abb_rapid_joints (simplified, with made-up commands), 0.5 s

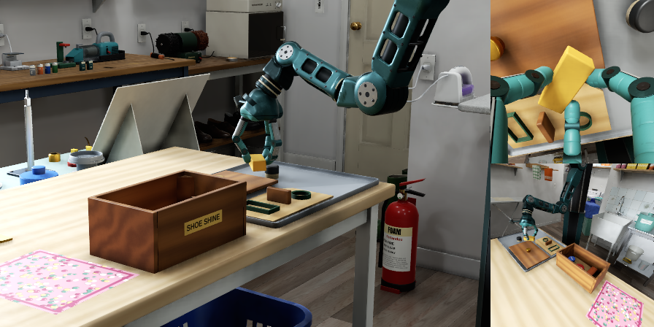R joints 44 15 93 32 -83 129, 428 -253 82, 0 -1 -100, -98 -19 0, 39, tips 0 -31 152, 22 13 151, -22 13 151. Torso joints 809. Base. Camera 335 1629 512, 7 -97 -23, -100 -7 1
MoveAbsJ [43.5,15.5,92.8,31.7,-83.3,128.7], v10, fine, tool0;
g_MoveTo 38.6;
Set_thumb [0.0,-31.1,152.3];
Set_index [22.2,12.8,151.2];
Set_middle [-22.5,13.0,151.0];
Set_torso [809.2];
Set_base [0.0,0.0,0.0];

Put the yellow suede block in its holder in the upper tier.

MoveAbsJ [37.0,10.9,99.2,37.3,-93.4,117.5], v150, fine, tool0;
g_MoveTo 23.7;
Set_thumb [0.0,-21.6,149.3];
Set_index [20.2,5.8,150.2];
Set_middle [-21.5,6.0,149.5];
Set_base [-0.1,0.0,0.0];
